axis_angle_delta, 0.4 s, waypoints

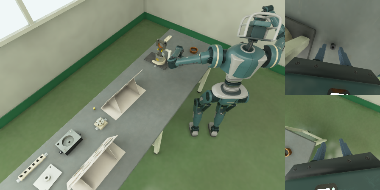R 636 -350 328, 37 1 -93, 0 -100 -1, 44. L 362 424 29, 1 0 -100, -41 -91 0, 40. Base. Camera -1045 747 1409, 59 2 -81, 2 -100 -1

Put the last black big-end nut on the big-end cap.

right position: 0.0 0.0 0.0
left position: 0.0 -0.1 -1.3; rotation: 0.57 -0.68 0.47 0.1
